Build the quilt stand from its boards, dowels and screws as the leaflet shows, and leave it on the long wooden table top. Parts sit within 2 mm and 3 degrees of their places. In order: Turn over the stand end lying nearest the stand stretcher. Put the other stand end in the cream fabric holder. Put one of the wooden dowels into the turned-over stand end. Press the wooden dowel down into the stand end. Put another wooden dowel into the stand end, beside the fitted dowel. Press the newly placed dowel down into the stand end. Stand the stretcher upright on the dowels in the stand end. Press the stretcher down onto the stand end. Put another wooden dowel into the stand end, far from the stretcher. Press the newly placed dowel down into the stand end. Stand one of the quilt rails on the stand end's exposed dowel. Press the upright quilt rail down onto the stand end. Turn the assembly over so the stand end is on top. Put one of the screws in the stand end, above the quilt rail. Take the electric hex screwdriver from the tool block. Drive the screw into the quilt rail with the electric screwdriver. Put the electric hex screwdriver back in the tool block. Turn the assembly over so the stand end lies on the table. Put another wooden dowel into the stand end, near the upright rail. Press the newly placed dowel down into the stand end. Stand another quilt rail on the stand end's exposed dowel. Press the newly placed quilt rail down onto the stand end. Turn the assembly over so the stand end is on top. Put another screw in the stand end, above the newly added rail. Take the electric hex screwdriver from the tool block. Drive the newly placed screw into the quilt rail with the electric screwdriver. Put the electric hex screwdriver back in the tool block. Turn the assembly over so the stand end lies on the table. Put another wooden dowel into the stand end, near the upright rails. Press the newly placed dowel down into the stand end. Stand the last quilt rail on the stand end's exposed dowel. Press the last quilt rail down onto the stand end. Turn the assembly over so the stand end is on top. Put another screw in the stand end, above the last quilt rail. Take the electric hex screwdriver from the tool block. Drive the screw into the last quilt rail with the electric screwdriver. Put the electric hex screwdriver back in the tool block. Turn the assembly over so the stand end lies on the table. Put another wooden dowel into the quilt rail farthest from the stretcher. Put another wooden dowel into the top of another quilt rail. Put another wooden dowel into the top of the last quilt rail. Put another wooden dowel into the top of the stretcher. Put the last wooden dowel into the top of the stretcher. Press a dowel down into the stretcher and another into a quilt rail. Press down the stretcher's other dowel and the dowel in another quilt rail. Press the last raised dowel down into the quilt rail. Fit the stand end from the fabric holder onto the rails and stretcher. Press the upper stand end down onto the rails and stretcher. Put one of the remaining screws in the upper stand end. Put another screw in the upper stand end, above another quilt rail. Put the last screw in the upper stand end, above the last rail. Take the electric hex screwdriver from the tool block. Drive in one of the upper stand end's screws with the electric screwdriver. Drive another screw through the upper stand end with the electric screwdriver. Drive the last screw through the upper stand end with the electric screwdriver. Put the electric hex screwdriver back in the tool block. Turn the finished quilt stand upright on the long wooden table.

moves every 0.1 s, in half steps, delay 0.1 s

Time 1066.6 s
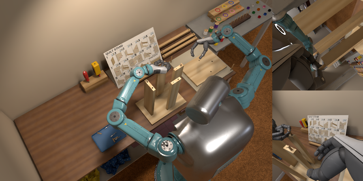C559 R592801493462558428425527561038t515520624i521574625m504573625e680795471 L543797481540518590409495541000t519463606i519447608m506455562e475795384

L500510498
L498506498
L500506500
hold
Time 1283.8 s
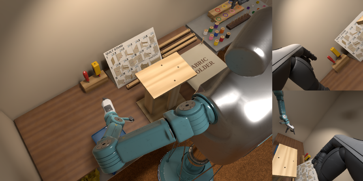C559 R616705492468594487406467491000t521544580i517548625m506544575e705687457 L463793399483593534541538417070t515512623i515398625m506457575e480706311

R500518500e500518500 L500518500e505526492
R500526500e500528500 L500528498e505534490
R500534500e500534500 L500534500e505540492
R500542500e500538500 L500540500e504548494
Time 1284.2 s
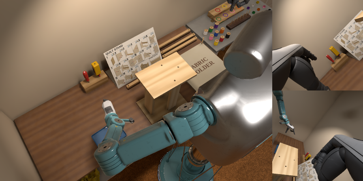C559 R616711492468594487406467491000t521544580i517548625m506544575e705692457 L463798399483593534542538417070t515512623i515398625m506457575e481713310

R500548500e502540498 L500548500e504552496
R500548500e502540498 L500550500e504552498
R500546500e500540498 L500548502e504550498
R500544500e500538500 L500542500e502546496
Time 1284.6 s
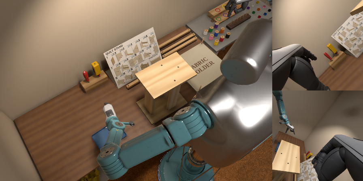C559 R616721492468594486406467491000t521544580i517548625m506544575e705701457 L463808399483593534542538417070t515512623i515398625m506457575e482724310

R500538500e500538500 L500538500e502542496
R500538500e500538500 L500538500e502542496
R500538500e500538500 L500538500e502542496
R500538500e500538500 L500538500e502542496
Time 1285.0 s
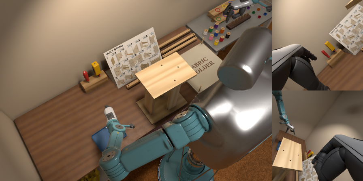C559 R616729492468594486406467491000t521544580i517548625m506544575e705709457 L463817399483593534542538417070t515512623i515398625m506457575e483733309

R500538500e500538500 L500538500e502542496
R500538500e500538500 L502540500e502542498
R500538500e500538500 L500538500e500542498
R500538500e500538500 L500538500e500542498
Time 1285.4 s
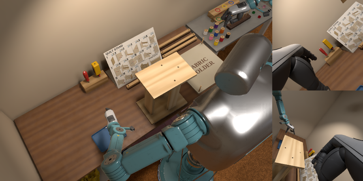C559 R616737492468594487406467491000t521544580i517548625m506544575e705717457 L463825399483593534542538417070t515512623i515398625m506457575e483742308

R500540500e500540500 L500540500e500542498
R500544500e500540500 L500544500e502546498
R500544502e500540500 L500544500e502546498
R500542502e500540500 L500542500e502544498
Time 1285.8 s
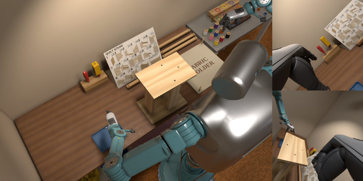C559 R616747492468594486406467491000t521544580i517548625m506544575e705725457 L463835399483593534542538417070t515512623i515398625m506457575e483751308

R500540500e500538500 L500540500e502542498
R500536500e500536500 L500536500e500540496
R500538500e500538500 L500538500e500542496
R500544500500500498500e500542500 L500544500e500546498
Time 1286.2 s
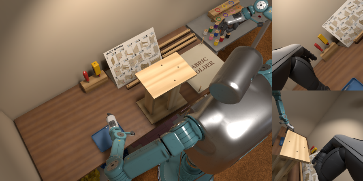C559 R616754492468594486406467491000t521544580i517548625m506544575e705733457 L463842399483593534542538417070t515512623i515398625m506457575e484760307

R500546500e500542500 L500546500e502548498
R500544500e500540500 L500544500e502546498
R500542500e500538498 L500542500e502544498
R500540500e500536500 L500538500e500540498
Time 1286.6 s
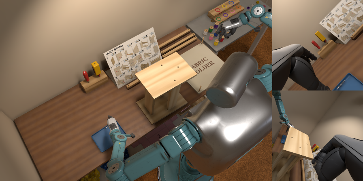C559 R616764492468594487406467491000t521544580i517548625m506544575e705741457 L463851399483593534542538417070t515512623i515398625m506457575e484770307

R500540500e500534498 L500540500e500542498
R500542500e500536498 L500542500e500544498
R500544500e500538498 L500544500e502546498
R500540500e500534498 L500538500e502542498
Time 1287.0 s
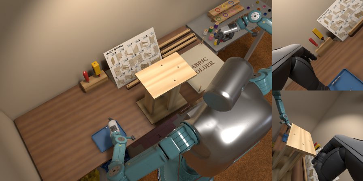C559 R616772492469594487406467491000t521544580i517548625m506544575e705749457 L463860399483593534542538417070t515512623i515398625m506457575e484779307

R500538500e500530498 L500538500e502542498
R500538500e500530498 L500538500e502544496
R500534500e500532498 L500536500e500540496
R500526500e500530498 L500528502e498532496
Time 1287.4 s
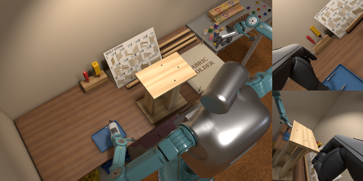C559 R616780492469594487406467491000t521544580i517548625m506544575e705755456 L463868399483593534542538417070t515512623i515398625m506457575e484787306

R500518500e500518498 L500518502e500524496
R500510498e500506498 Le504516494
hold
hold
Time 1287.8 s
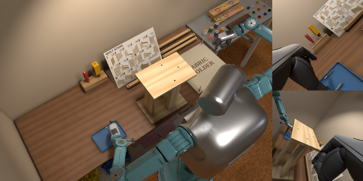C559 R617782491468594487406467491000t521544580i517548625m506544575e705758456 L463870399483593534542538417070t515512623i515398625m506457575e485791305

hold
hold
L498514498t500495501i500505500
L496526498t500489501i500511500
L496534498t500487501i500510500
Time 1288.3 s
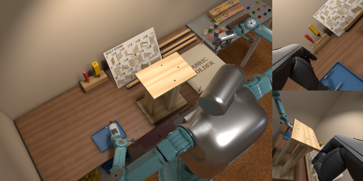C559 R617782491469594487406467491000t521544580i517548625m506544575e705758456 L462872399483593534542538417062t515507624i515404627m506457575e486793305

L494536499t500494501i500499500m500500499
L494530499t500479501i500515501m500500497
L498522498t500496500i500501499m500500499
Lt501486500i501512500m500500499
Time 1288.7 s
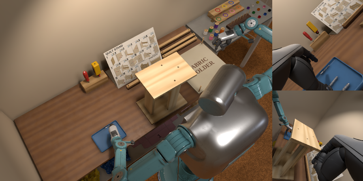C559 R616783492469594487406467491000t521544580i517548625m506544575e705758456 L461878399483593534542538417042t515492626i515415628m506457573e488799306

L500504500t501472495i502525495m500500497
Lt500502499i500497499m500500501
Lt499515500i499486499
hold
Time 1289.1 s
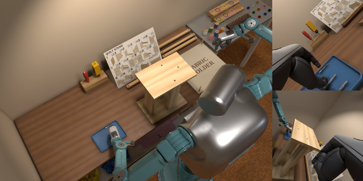C559 R616783492469594487406467491000t521544580i517548625m506544575e705758456 L461879399483593534542538417026t516480624i516423626m506457572e488799306

L503508494
L507522485500500498500
L510530479
L508526481
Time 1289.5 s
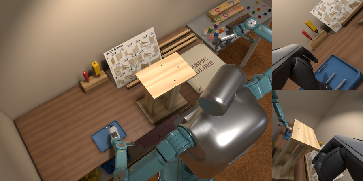C559 R616783492469594487406467491000t521544580i517548625m506544575e705758456 L463883396484593534542537417048t515496625i515410626m506457574e490801305

L505520486
L503514494t500501499
L500510500
L497508506
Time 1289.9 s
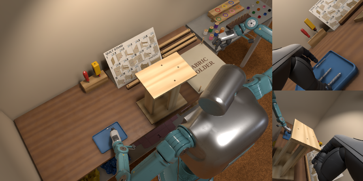C559 R617783491468594487406467491000t521544580i517548625m506544575e705758456 L463885394484593534542537417047t515495625i515410625m506457574e492803304

L495506514t500503500
L490506521
L488506527
L487508529
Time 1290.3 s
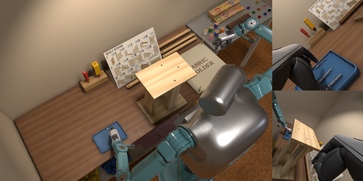C559 R617783491468594487406467491000t521544580i517548625m506544575e705758456 L462885397484593533542537417051t515499624i515410625m506457574e491804307

L487508529t500498500
L489508529502500502500t500497501
L487508529t500496501
L487508531
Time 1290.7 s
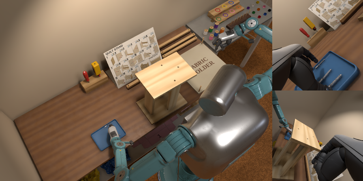C559 R617783491468594487406467491000t521544580i517548625m506544575e705758456 L459885402484593532542536417051t515499624i515410625m506457574e489805311

L492506525t500495500
L497504516
L499494506t501496500
L502480502
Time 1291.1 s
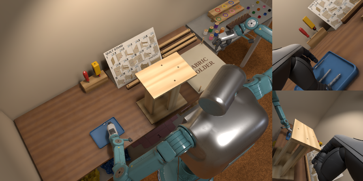C559 R617783492469594487406467491000t521544580i517548625m506544575e705758456 L458885405484593532542536417047t515495624i515410625m506457574e488805313

L502466500t500501500
L502460498t500502500
L500468498
L500484498
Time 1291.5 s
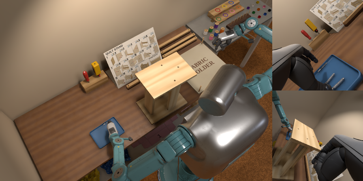C559 R617783491468594487406467491000t521544580i517548625m506544575e705758456 L458878405483593533542537417047t515496624i515410625m506457574e486800311

hold
L500500500
hold
hold
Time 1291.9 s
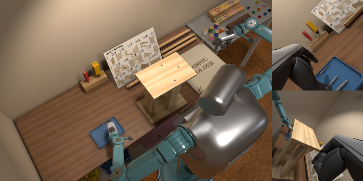C559 R617783492469594487406467491000t521544580i517548625m506544575e705758456 L458877405483593534542537417048t516496624i515410625m506457574e486799311

hold
hold
L494504505500490500500
L487506509500480500500
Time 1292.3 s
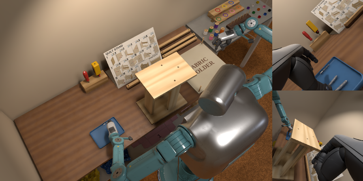C559 R617783491469594487406467491000t521544580i517548625m506544575e705758456 L458878405483593533544537418048t515496624i515410625m506457574e486800311

L487506509500478500500
L492506505500484500500
hold
L498502502
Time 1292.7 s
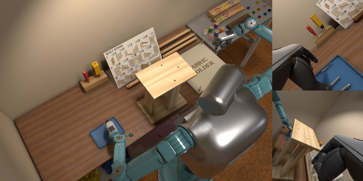C559 R617783492469594487406467491000t521544580i517548625m506544575e705758456 L455879406479593531553537424048t516496624i515410625m506457574e486802313

hold
L500500500
L500500500500498500500
hold
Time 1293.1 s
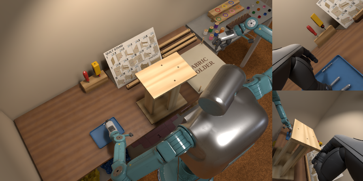C559 R616783492469594487406467491000t521544580i517548625m506544575e705758456 L455879406479593531553537424048t515496624i515410625m506457574e486802313

L500500500
L500504500
L500514500
L500520498
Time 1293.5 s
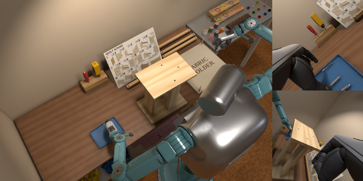C559 R617783492469594487406467491000t521544580i517548625m506544575e705758456 L455880406479593531554537424048t515496624i515410625m506457574e486803314

L500518500e501508508
L500514500498500502500e499506508
L500512500e502508504
L500510502500500500500e504508504
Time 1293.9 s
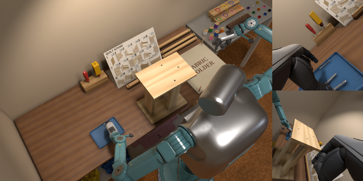C559 R616783492469594487406467491000t521544580i517548625m506544575e705758456 L455883406478593530553537424048t515496624i515410625m506457574e487805315

L496504506
L491500511
L489500517
L484502523t499501500
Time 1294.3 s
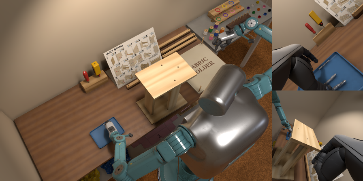C559 R617783491468594487406467491000t521544580i517548625m506544575e705758456 L453883409479593530554537424049t515497624i515410625m506457574e487806317

L484502523
L484502523
L484504523
L484504523
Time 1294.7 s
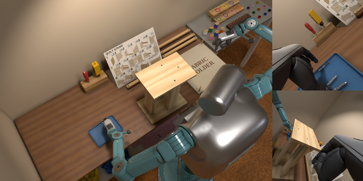C559 R617783491469594487406467491000t521544580i517548625m506544575e705758456 L451883413479593530554537424050t515498624i515410625m506457574e486807321

L484502523t500499500
L486500519
L493498509
L500490502
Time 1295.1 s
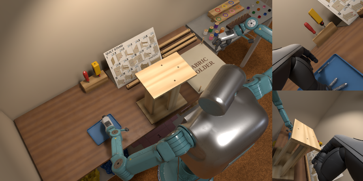C559 R616783492469594487406467491000t521544580i517548625m506544575e705758456 L448883416479593530554537424049t515497624i515410625m506457574e485808324

L502478498
L502466498
L500462496
L502468496
